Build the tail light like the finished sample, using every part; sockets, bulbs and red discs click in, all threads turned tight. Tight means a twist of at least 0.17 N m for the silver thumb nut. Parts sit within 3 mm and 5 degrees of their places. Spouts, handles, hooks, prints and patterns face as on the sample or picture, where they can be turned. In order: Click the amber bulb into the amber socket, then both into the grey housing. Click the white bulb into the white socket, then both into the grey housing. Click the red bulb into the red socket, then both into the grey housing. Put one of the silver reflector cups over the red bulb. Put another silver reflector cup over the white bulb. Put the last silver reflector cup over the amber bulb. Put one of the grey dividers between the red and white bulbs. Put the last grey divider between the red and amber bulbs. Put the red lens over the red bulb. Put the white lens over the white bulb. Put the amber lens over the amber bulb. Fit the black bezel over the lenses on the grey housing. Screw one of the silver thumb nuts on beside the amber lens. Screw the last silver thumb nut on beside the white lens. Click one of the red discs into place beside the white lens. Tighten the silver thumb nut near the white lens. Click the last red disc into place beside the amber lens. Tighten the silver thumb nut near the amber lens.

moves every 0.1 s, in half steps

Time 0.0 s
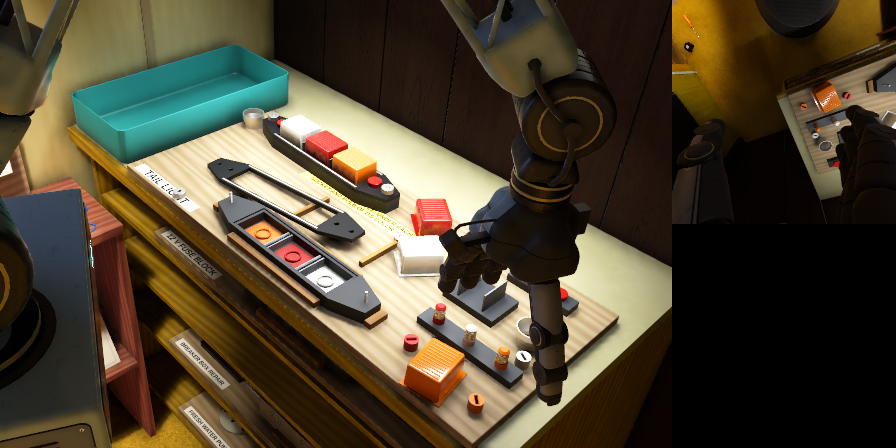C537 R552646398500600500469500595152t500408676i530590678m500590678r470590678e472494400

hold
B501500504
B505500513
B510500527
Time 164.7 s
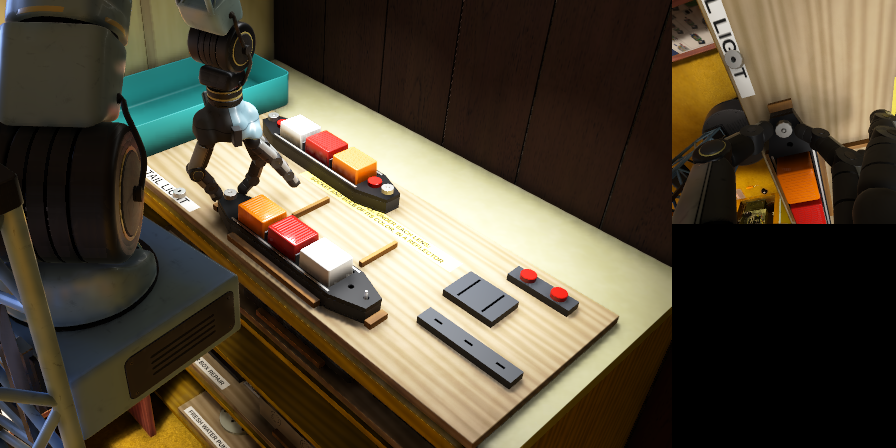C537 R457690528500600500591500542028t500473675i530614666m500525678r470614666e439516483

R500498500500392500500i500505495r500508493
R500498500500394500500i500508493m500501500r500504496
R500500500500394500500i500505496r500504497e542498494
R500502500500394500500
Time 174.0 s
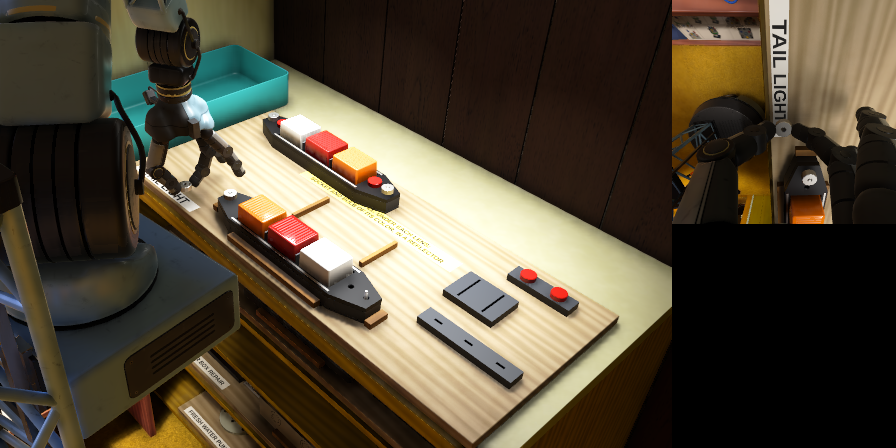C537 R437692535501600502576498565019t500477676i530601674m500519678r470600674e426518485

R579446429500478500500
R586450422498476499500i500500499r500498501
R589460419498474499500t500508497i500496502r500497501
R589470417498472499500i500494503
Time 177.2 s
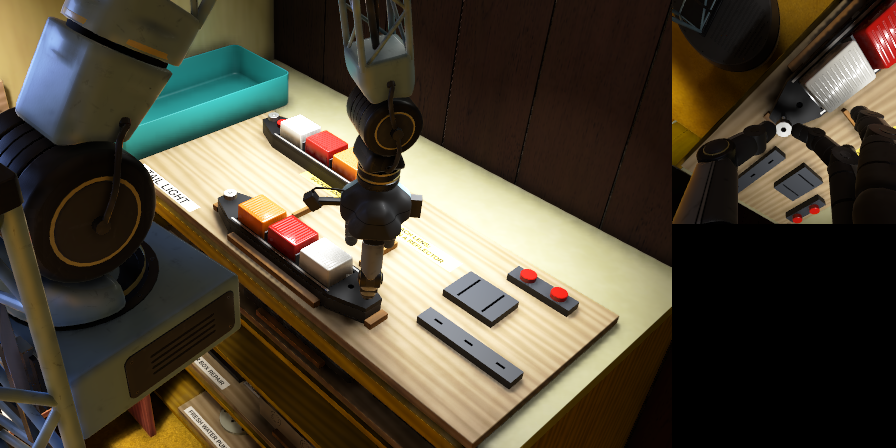C537 R518686462499600501506499600019t500477675i530596676m500520678r470595676e494504447

R500526500e525520506
R500518500e520514504
R500512500e514508502
Re508506501
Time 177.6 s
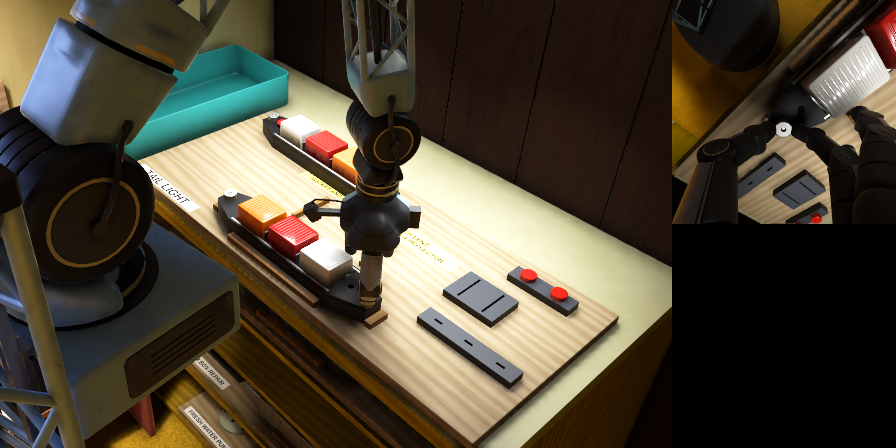C537 R518690462500600502506499600019t500477675i530596676m500520678r470595676e498508448

R500502500
hold
hold
R500500500502520501500
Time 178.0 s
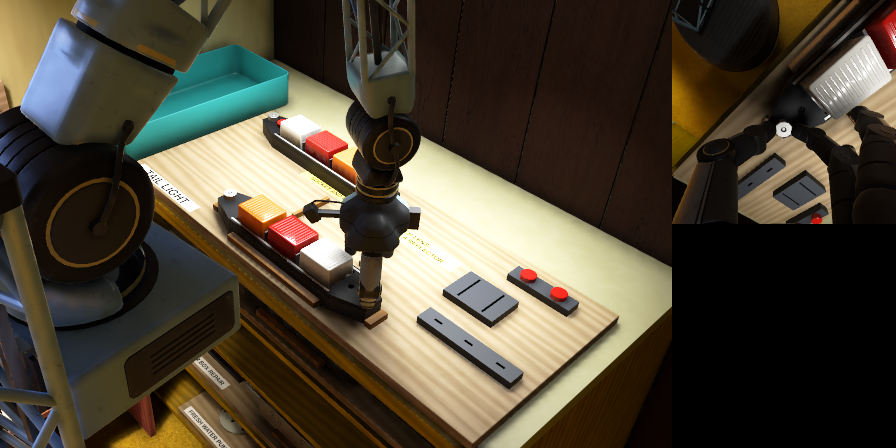C537 R518690462500600502506498600019t500477675i530596676m500520678r470595676e498508448

R500500500502546501500
R500502500500574500500
R500502500499594502500
R502500501500604500500e476504530
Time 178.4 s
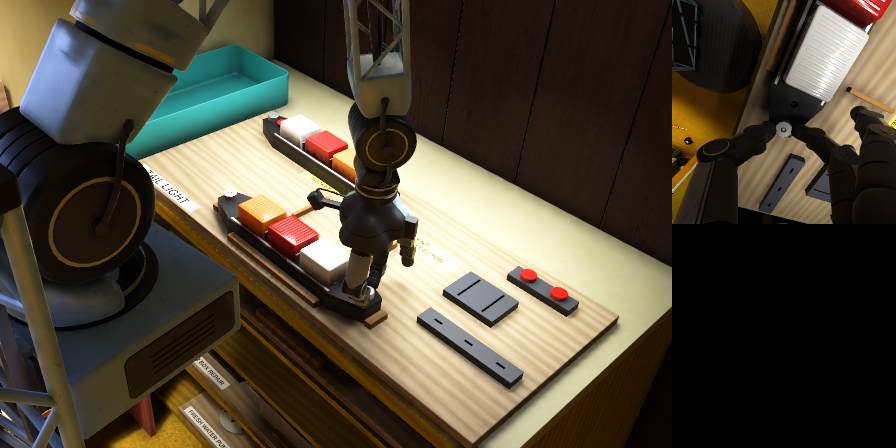C537 R518690462500600502543498590019t500477675i530595676m500520678r470595676e496508450

R502500501500606500500
R501500503500608500500
R502502501500608500500
R502502501500606500500
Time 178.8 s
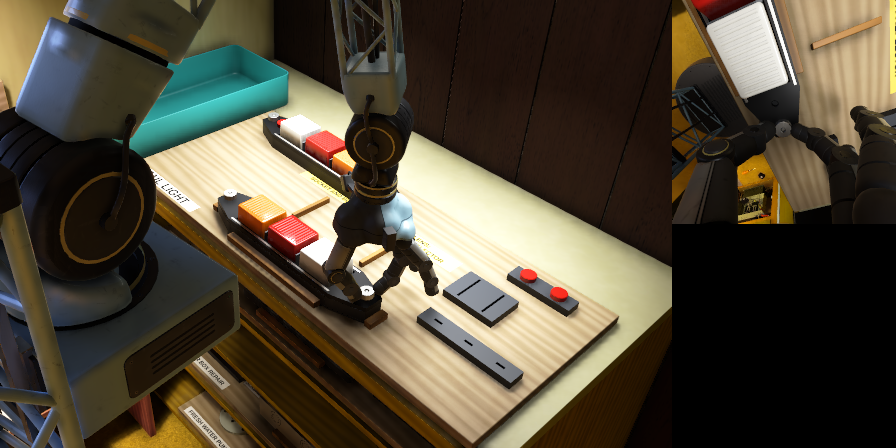C537 R518690462501600501594499535019t500477675i530596676m500519678r470595676e490509457

R502502501500604500500
R502500501500602500500e454514551
R502500501500600500500
R501502503500594500500
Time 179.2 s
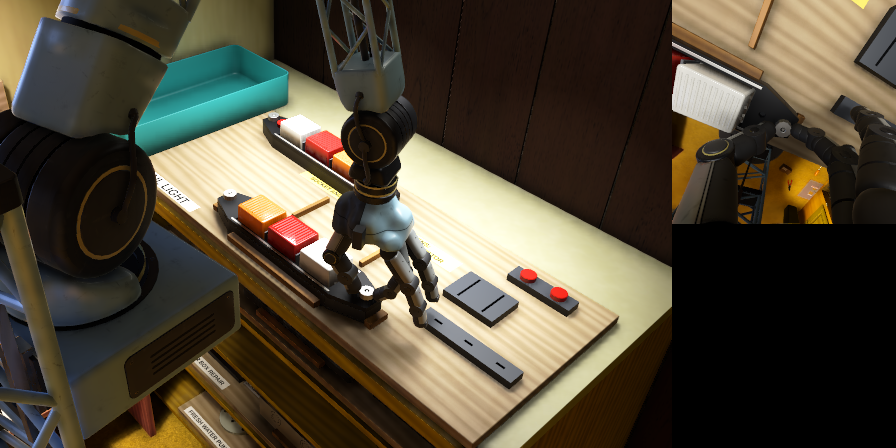C537 R518690462501600501588499453019t500477675i530595676m500519677r470595676e482511467

R502502501500590500500
R504500501500588500500e460520540
R502500501500588500500
R502502501498590499500
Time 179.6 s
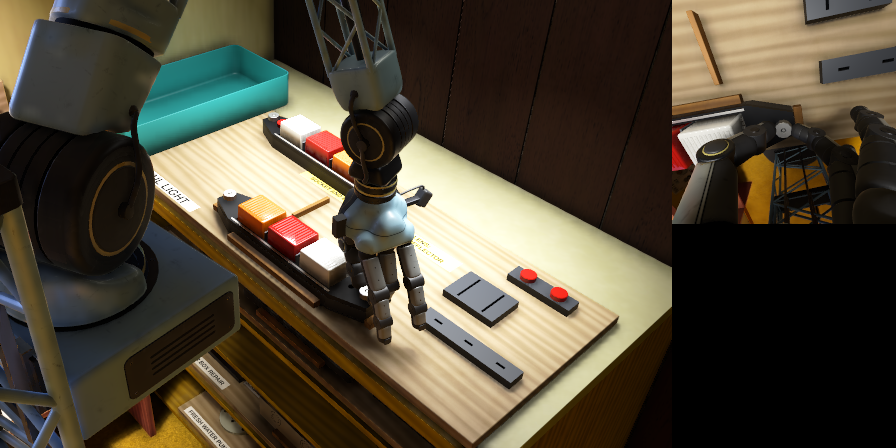C537 R518690462501600500542500409019t500477675i530596676m500519678r470595676e474515474

R502502501498590499500
R502500501500588500500
R502500501500588500500e474520529
R503502499500588500500
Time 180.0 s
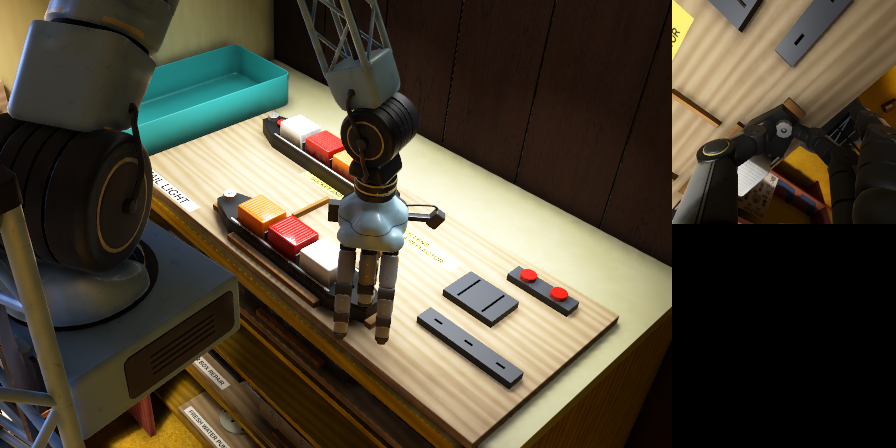C537 R518690462500600499487499401019t500478675i530595676m500520678r470595676e468518480

R502502501500588500500
R501500498499588502500e479520525
R501500498499588502500t500505498i500499500m500490497r500499500
R500502500500578500500t500502499m500496499
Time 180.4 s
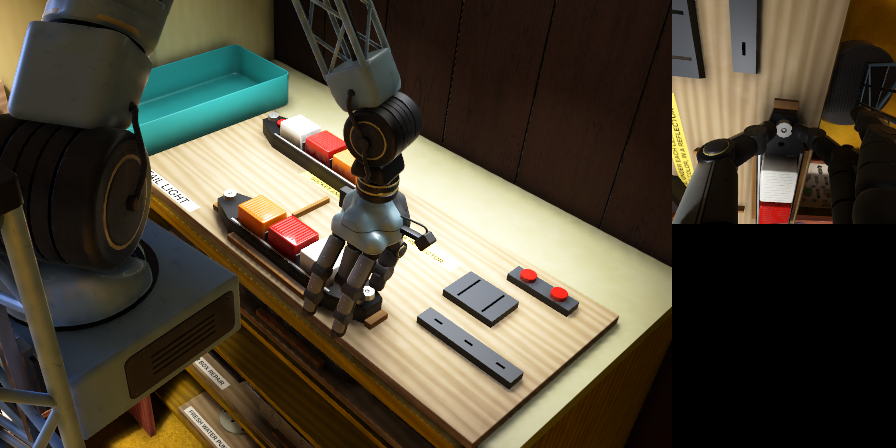C537 R518690462499600499425499434019t500478675i530595676m500520678r470595676e464522485

R500502500500562500500t500499500i500501500m500501500r500501500
R501500498500536500500i500501500r500501500
R500500500499514502500t500499500m500501500
Rt500499500
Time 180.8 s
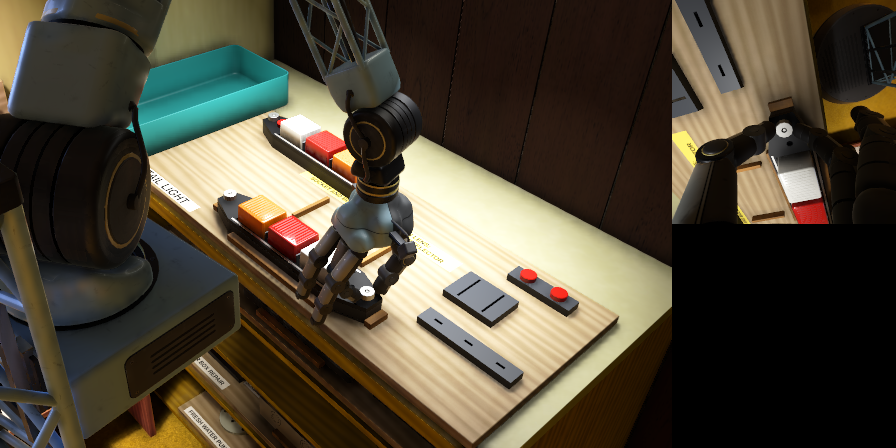C537 R518691462499600500409499459022t500477675i530596676m500522678r470596676e463523487

R501500498500500500500t500498500m500502500
Rt500497500
hold
R500500500500498500500i500513493m500502500r500513493
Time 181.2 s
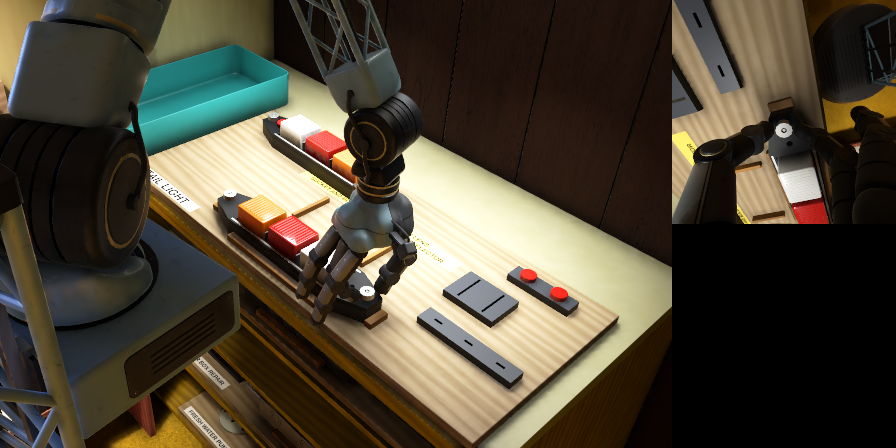C537 R518691462499600500409499460026t500474675i530596676m500524678r470596676e463523487

R500502500501482498500i500517490r500519489e500500500
R500502500501462498500i500516490r500519488
R500502500503440499500t500499501i500516489r500515489
R501500498503424499500i500513491r500511492e518488485
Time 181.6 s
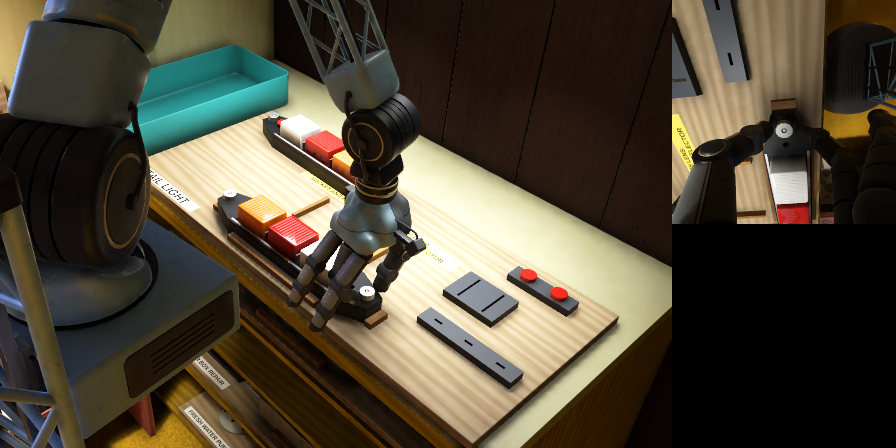C537 R518691462500600500421500438028t500473675i530615665m500525678r470616664e464522485

R501500498500416500500
R500500500498412499500
R500500500500412500500i500502498
R501500498500412500500
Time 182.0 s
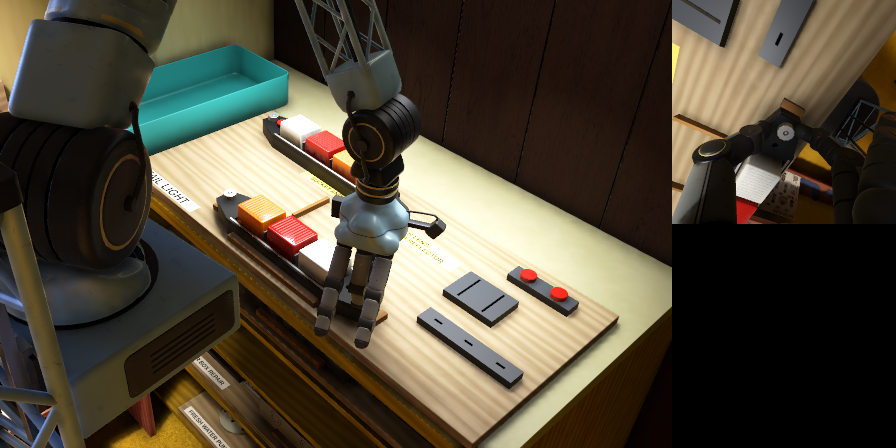C537 R519691462500600500472500404032t500470677i530622660m500525678r470623658e468520482

R498500499500510500500t500502499
Rt500504498
Rt500504498i500503497
Rt500502500
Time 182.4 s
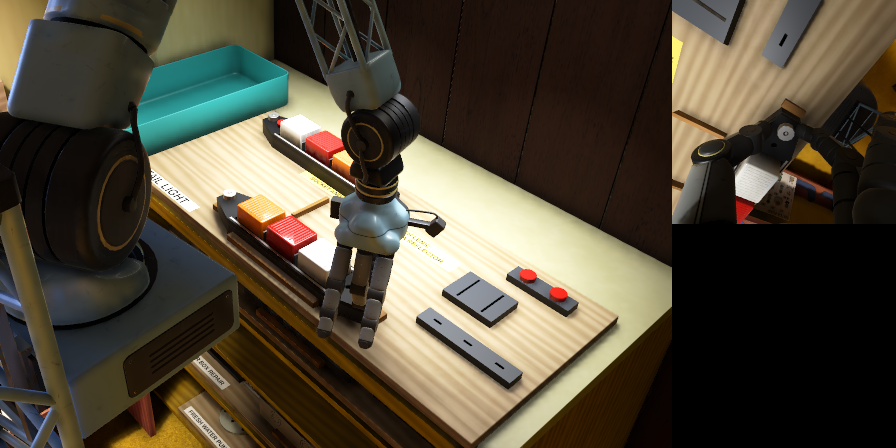C537 R518691462500600500468500405031t500472675i530621660m500526678r470623659e468519482

Ri500504496r500501499
Rt500500501
Rt500501500i500504496m500499500r500502498
Rt500504500m500495500r500502498
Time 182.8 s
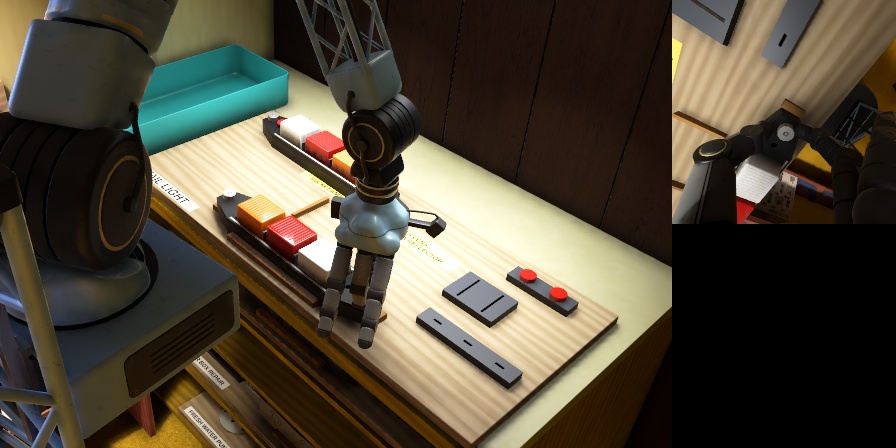C537 R519691462500600500468500405029t500473676i530621660m500525678r470623659e468519482

Rt500505500m500492500
Rt500505500i500504496m500495500
Rt500505500m500501500
Rt500505500
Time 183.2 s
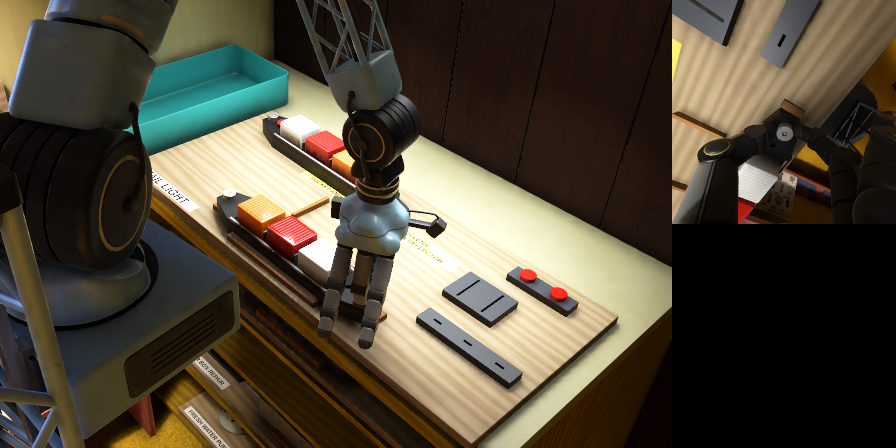C537 R519691462500600500468500405021t500478676i530620661m500522679r470622659e468519482

Rt500502499i500504496m500494498r500502498
Rt500504498i500501499m500486496r500499501
Rt500507497i500497502m500481494r500495504
Ri500494504m500483494r500492506
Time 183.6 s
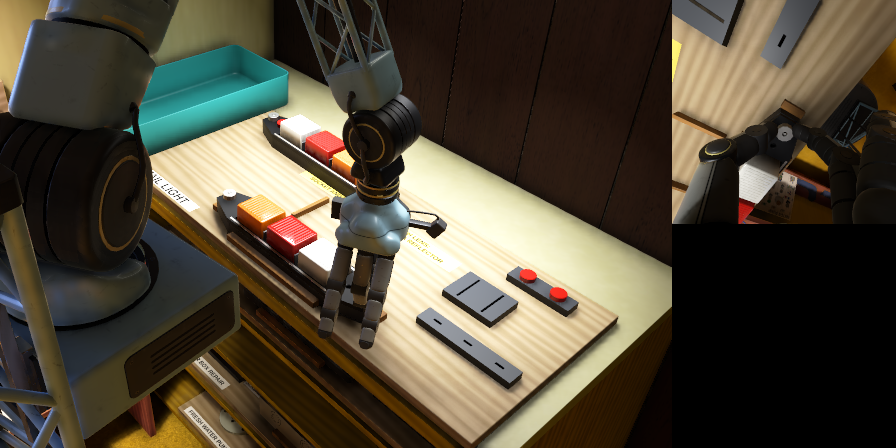C537 R519691462500600500468500405018t500479675i530615665m500521678r470618663e468519482

Rt500508497i500494504r500491507
Ri500497502r500492506
Rr500492505
R499500502500502500500i500502499r500496503
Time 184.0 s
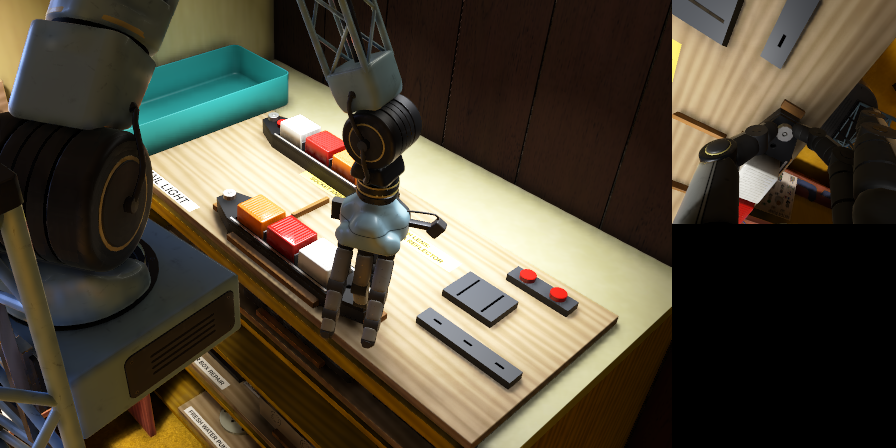C537 R519691462500600500468500405018t500480675i530606672m500521678r470608670e468519482

R499498502500520500500r500496502e489506509
R499496502500542500500r500496502
R499496504500564500500i500501499r500498501
R499496504500580500500r500496502
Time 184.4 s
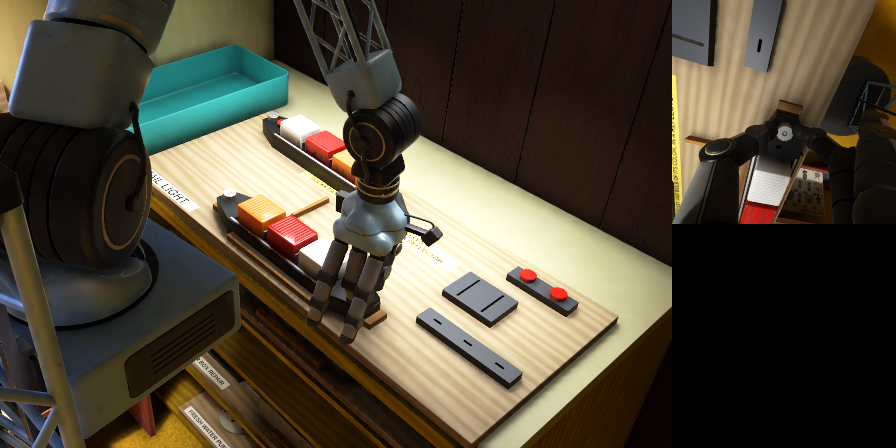C537 R519691462500600500438500421018t500480675i530606671m500521678r470605672e466521484

R497498503502588501500r500495502e477514518
R499498504502588501500
R498498506500588500500r500495502
R500498506500588500500r500495502
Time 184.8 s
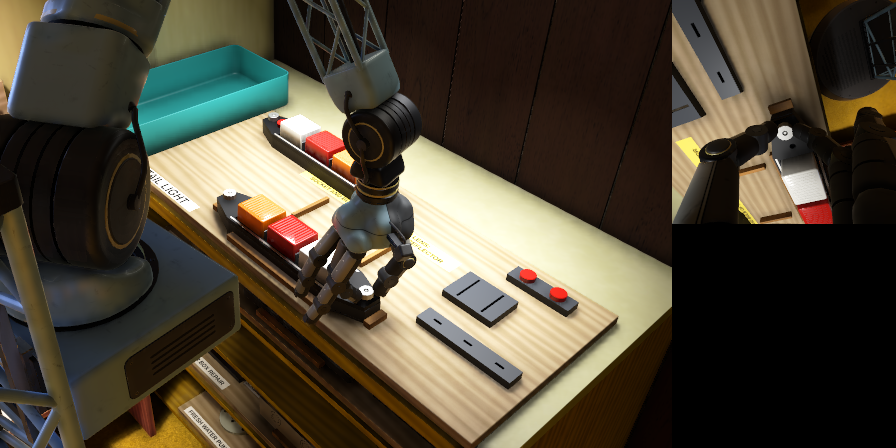C537 R518690461500600500404500473018t500480675i530603673m500521678r470598675e462523487

R500498506500590500500e482514517
R502498507502576501500e481516519
R502500507502548501500
R502500507500526500500e481514513
